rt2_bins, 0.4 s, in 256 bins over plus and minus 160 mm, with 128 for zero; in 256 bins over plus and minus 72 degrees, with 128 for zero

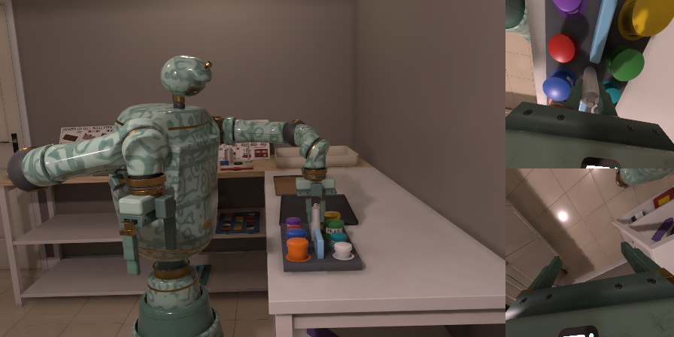R 342 -564 192, 1 0 -100, -1 100 0, 110. L 513 15 100, 1 0 -100, 94 33 1, 26. Base. Camera 797 -1186 490, -37 91 -19, 93 37 -4

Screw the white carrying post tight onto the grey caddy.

0 128 128 128 128 128 128 0 127 128 128 129 129 46 254 128 128 128
